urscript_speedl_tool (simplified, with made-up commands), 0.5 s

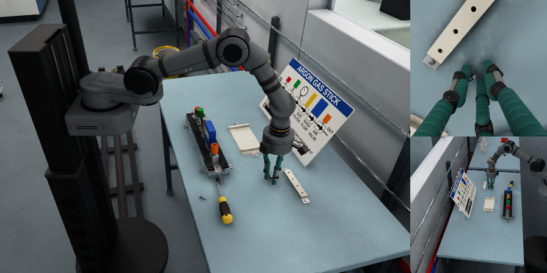R 238 832 893, 1 100 -1, 17 -1 -99, 24. Base. Camera 846, 0 59 81, 100 0 0

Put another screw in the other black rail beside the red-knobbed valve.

speedl(in_tool([0.000, 0.000, 0.000, 0.00, 0.00, 0.00]), a=5)
rq_move(234)
set_base([0.000, 0.000, 0.000])
